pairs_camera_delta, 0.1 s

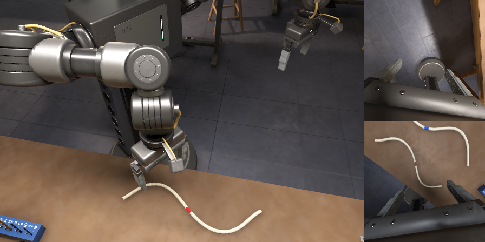R -46 115 673, 3 65 76, -74 52 -42, 110. L 355 -201 893, 3 65 75, -74 52 -42, 110. Camera 1652, -3 -65 -76

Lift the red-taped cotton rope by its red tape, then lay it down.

R: position x=+3 y=+0 z=+0 rotation rx=+0.0 ry=-0.2 rz=-0.4 | L: position x=+0 y=-3 z=+1 rotation rx=+0.1 ry=-0.2 rz=-0.4
